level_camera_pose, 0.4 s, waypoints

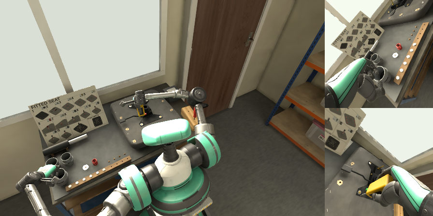R -132 911 904, 10 99 6, -32 -2 95, 36, tips 14 20 124, 20 71 126, 4 71 125, -12 71 122, -28 86 110. L -534 1007 475, -1 100 0, 3 0 -100, 10, tips 17 -29 106, 18 -65 107, 6 -43 74, -10 -40 66, -21 -39 59. Base. Camera 1914, 1 71 71, 100 -2 0
R467728476510599506468498595036t500500500i500500500m500500500r500500500l500500500 L366752369499600500503500400010t500500500i500500500m500500500r500500500l500500500 B500500500

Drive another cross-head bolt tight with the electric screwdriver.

R467729477510599507468496595020t504541485i500477492m501487496r501494499 Lm500500499r500500499l499500500
